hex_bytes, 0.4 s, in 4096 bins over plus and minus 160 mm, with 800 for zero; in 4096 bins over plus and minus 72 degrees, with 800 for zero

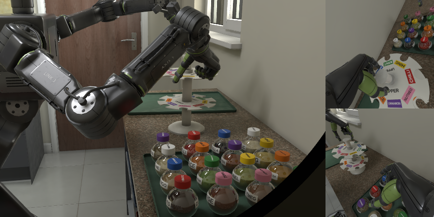R 80 194 944, -33 82 47, 83 1 56, 59, tips 15 -4 125, 15 97 125, 6 44 74, -10 40 66, -21 39 59. L 96 181 1314, 0 100 0, -87 0 49, 41, tips 15 -9 124, 15 -85 125, 6 -44 72, -10 -40 63, -21 -38 57. Base. Camera 489, 0 29 96, 100 0 0

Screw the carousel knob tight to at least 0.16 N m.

8008008008008008006188008008008008008008008008008008008008008008007F78017FE7FF80838A95680080080080080080080080B80E80180181D7FB7F280C800800800
